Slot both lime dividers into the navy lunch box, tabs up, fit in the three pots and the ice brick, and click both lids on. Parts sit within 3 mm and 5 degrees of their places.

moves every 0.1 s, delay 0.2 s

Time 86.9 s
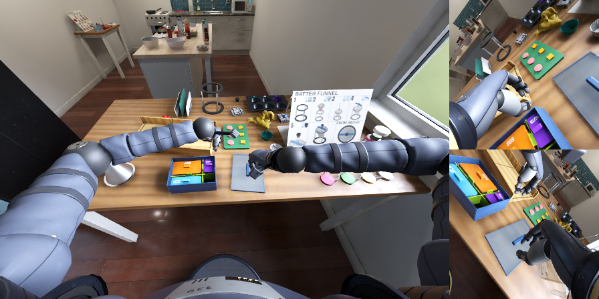C549 R525632332500600501457499591006t515532625i516562626m506544575r490540566l479539559e611560292 L487632367500600500486500401017t515469624i524438625m506437625r490460566l478461559e409580308 E500549

hold
hold
B498500506
B496500516
L499500499 B493500530
R498499499 L497500499 B490500542
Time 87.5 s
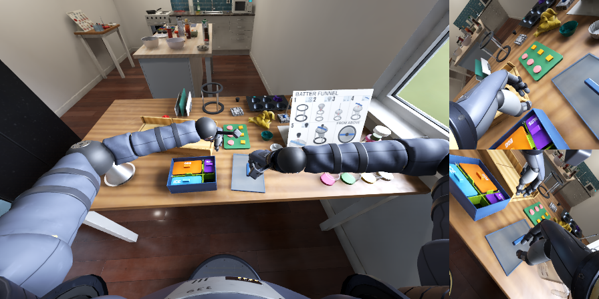C549 R525632332500600501458499591006t515532625i516562626m506544575r490540566l479539559e611560292 L488632367500600500486500401017t515469624i524438625m506437625r490460566l478461559e410580308 E500549

L497500499 B487499552
L498499499 B484499561
L499499499 B483499567
R499499499 B481499573
B480499577
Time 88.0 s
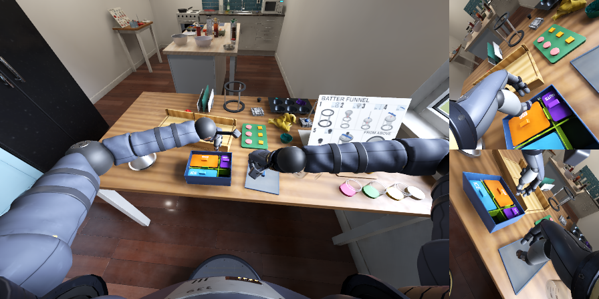C549 R525632332500600500458499591006t515532625i516562626m506544575r490540566l479539559e611560292 L487633367500600500486500401017t515469624i524438625m506437625r490460566l478461559e410580308 E500549

L499500500 B480498580
B480498580
R500500500 B480498578
B481499573
B483499568
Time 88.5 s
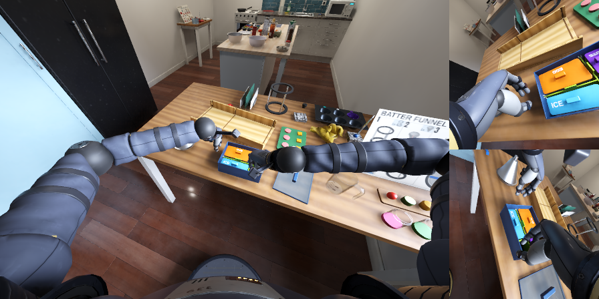C549 R525632332500600501458499591006t515532625i516562626m506544575r490540566l479539559e611560292 L487633367500600500486500401017t515469624i524438625m506437625r490460566l478461559e409580308 E500549

B485499560
L501500500 B487499552
R501500500 L501500500 B489499541
B492499530
L502500500 B495499518
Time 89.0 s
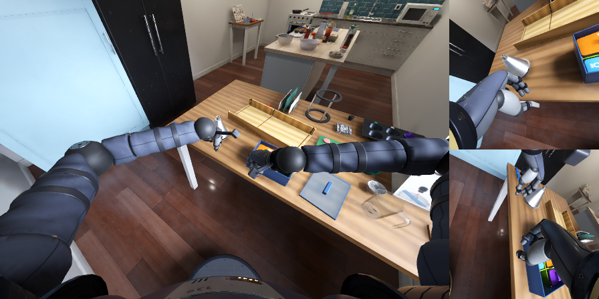C549 R525632333500600501458499591006t515532625i516562626m506544575r490540566l479539559e611560292 L487632367500600500486500401017t515469624i524438625m506437625r490460566l478461559e409580308 E500549

R502500500
L502500501
hold
hold
hold
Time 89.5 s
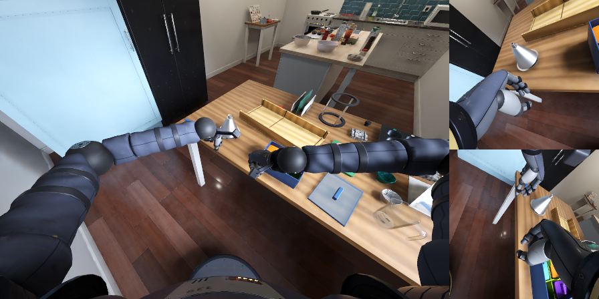C549 R525632332500600501458499591006t515532625i516562626m506544575r490540566l479539559e611560292 L487632367500600500486500401017t515469624i524438625m506437625r490460566l478461559e410580308 E500549

hold
B502500503
B507500510
B514500521
B521501534
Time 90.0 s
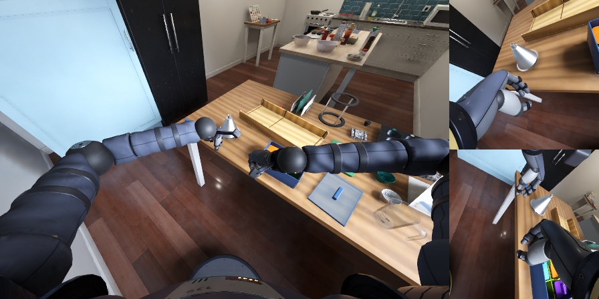C549 R525632332500600501458499591006t515532625i516562626m506544575r490540566l479539559e611560292 L487632367500600500486500401017t515469624i524438625m506437625r490460566l478461559e410580308 E500549

R498501503 L498502502 B528501545
R497501502 L497502502 B534502553
B540502560
L498500501 B545503568
R499500501 B548504573
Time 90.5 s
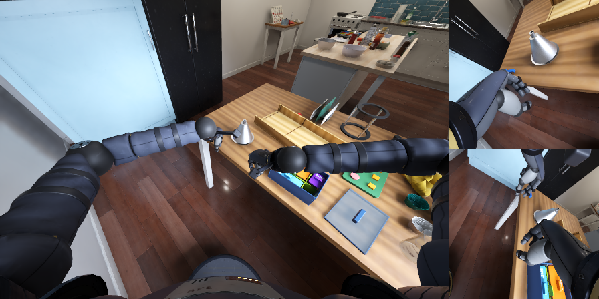C549 R525632333499600501458499591006t515532625i516562626m506544575r490540566l479539559e611560292 L487632367500600500486500401017t515469624i524438625m506437625r490460566l478461559e409580308 E500549

B551504578
B554504579
B555505581
L499500500 B555505583
B554505580
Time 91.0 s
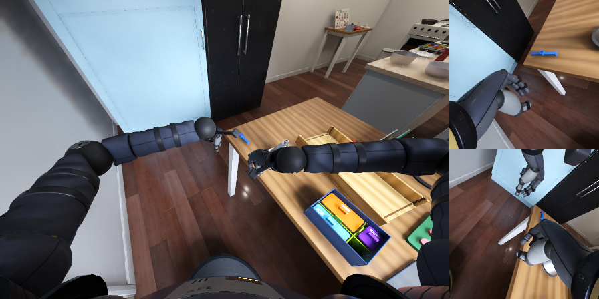C549 R525632332499600501458499591006t515532625i516562626m506544575r490540566l479539559e611560292 L487632367500600500486500401017t515469624i524438625m506437625r490460566l478461559e409580308 E500549

B553505576
B550504572
B546504566
B542503560
L500499498 B537503552
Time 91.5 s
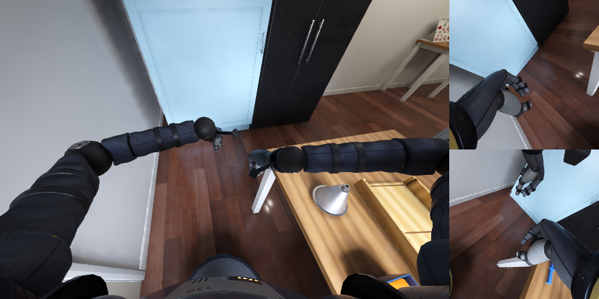C549 R525632332500600500458499591006t515532625i516562626m506544575r490540566l479539559e611560292 L487632367500600500486500401017t515469624i524438625m506437625r490460566l478461559e409580307 E500549

B531502543
L501499498 B525502535
R501499498 B518502525
L502499498 B511501515
R502499497 B504501506
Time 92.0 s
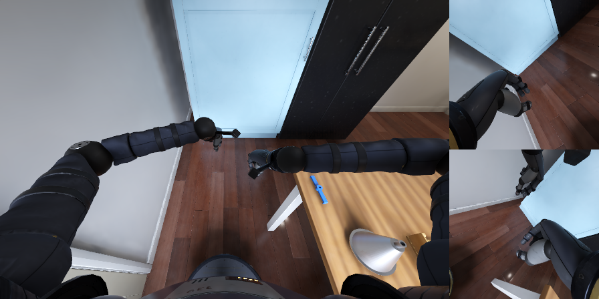C549 R525632332500600500458500591006t515532625i516562626m506544575r490540566l479539559e611560291 L487633367500600500486500401017t515469624i524438625m506437625r490460566l478461559e410580307 E500549

L502498498
hold
hold
hold
hold
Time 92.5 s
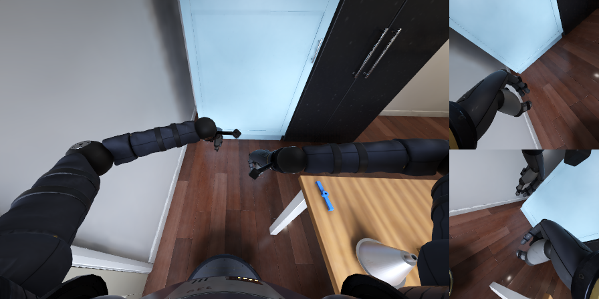C549 R525632332500600501458499591006t515532625i516562626m506544575r490540566l479539559e611560292 L487632367500600500486500401017t515469624i524438625m506437625r490460566l478461559e409580309 E500549

hold
hold
B500500500
B502500500
B508500499
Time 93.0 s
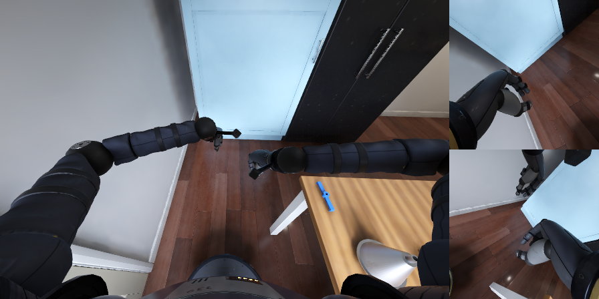C549 R525632332500600501458499591006t515532625i516562626m506544575r490540566l479539559e611560292 L487632367500600500486500401017t515469624i524438625m506437625r490460566l478461559e410580308 E500549

B516500497
B525500494
B533500491
B540499489
B546499488
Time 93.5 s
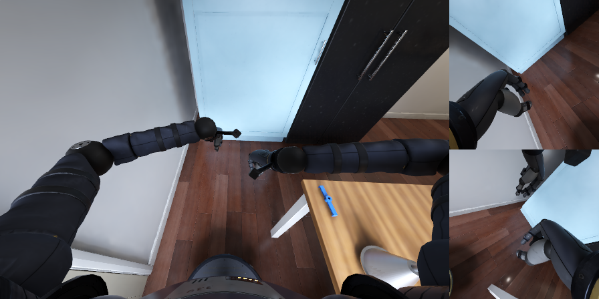C548 R525632333500600501458499591006t515532625i516562626m506544575r490540566l479539559e612560293 L487632367500600500486500401017t515469624i524438625m506437625r490460566l478461559e410580309 E500549

B552499490
B557499491
B562498490
B565498490
B568498491
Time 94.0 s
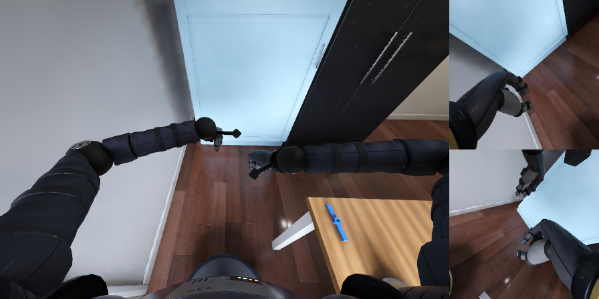C549 R525632332500600501458499591006t515532625i516562626m506544575r490540566l479539559e611560292 L487632367500600500486500401017t515469624i524438625m506437625r490460566l478461559e410580309 E500549

B569498493
B570498493
B570498495
B569499495
B566499496
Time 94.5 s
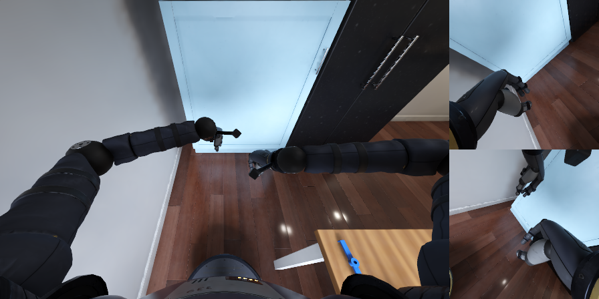C549 R525632332500600501458499591006t515532625i516562626m506544575r490540566l479539559e611560292 L487632367500600500486500401017t515469624i524438625m506437625r490460566l478461559e410580308 E500549

B562499495
B558499495
B554499497
B548499497
B541499498
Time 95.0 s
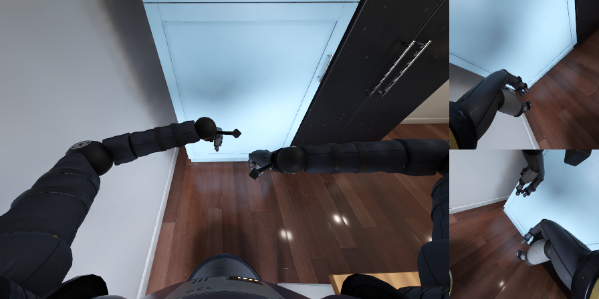C549 R525632332500600500458499591006t515532625i516562626m506544575r490540566l479539559e611560291 L487632367500600500486500401017t515469624i524438625m506437625r490460566l478461559e410580308 E500549

B534499498
B526499499
B518499500
B510499501
hold
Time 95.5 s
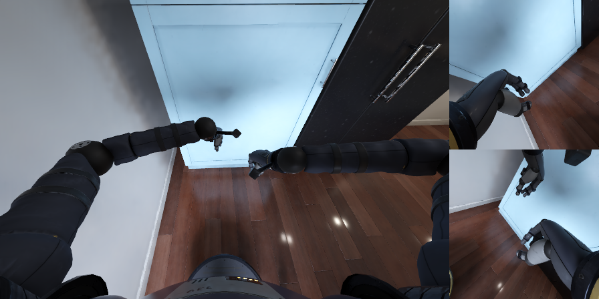C549 R525632332500600500458500591006t515532625i516562626m506544575r490540566l479539559e611560291 L487633367500600500486500401017t515469624i524438625m506437625r490460566l478461559e410580307 E500549

hold
hold
hold
hold
hold
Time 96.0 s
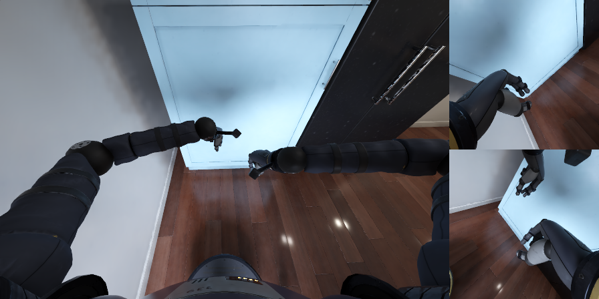C549 R525632332500600501458499591006t515532625i516562626m506544575r490540566l479539559e612560292 L488632367500600500486500401017t515469624i524438625m506437625r490460566l478461559e410580308 E500549

hold
hold
B500500500
B502500497
B506500491
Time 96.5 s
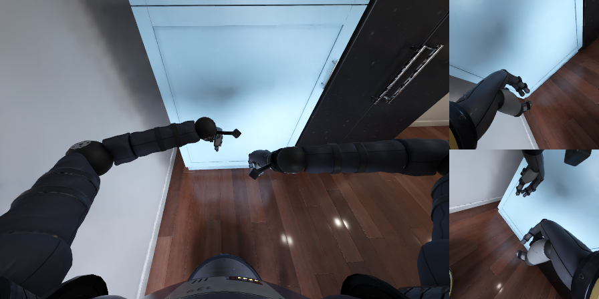C549 R525632332500600501458499591006t515532625i516562626m506544575r490540566l479539559e611560292 L487632367500600500486500401017t515469624i524438625m506437625r490460566l478461559e410580308 E500549

B512500484
B517500479
B522500474
R501501501 L501501501 B527499468
B532499461
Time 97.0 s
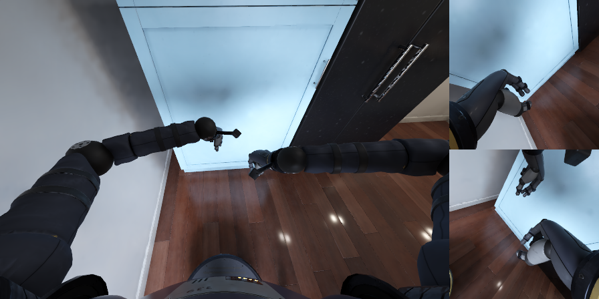C549 R525632332500600501458499591006t515532625i516562626m506544575r490540566l479539559e612560292 L487632367500600500486500401017t515469624i524438625m506437625r490460566l478461559e410580309 E500549

B536499455
B539499449
L501500501 B543498441
R501500500 L502500501 B547498436
B550497431
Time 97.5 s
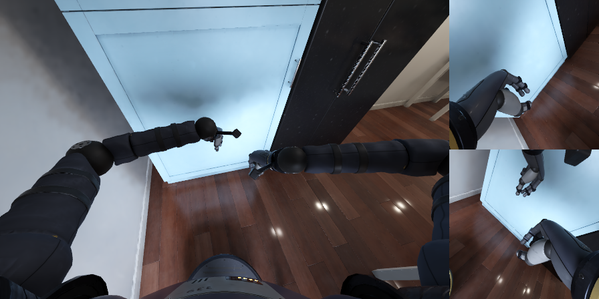C549 R525632332500600501458499591006t515532625i516562626m506544575r490540566l479539559e612560292 L488632367500600500486500401017t515469624i524438625m506437625r490460566l478461559e410580308 E500549

B553497427
B556496423
R501500500 B558496421
B559495418
B560495418
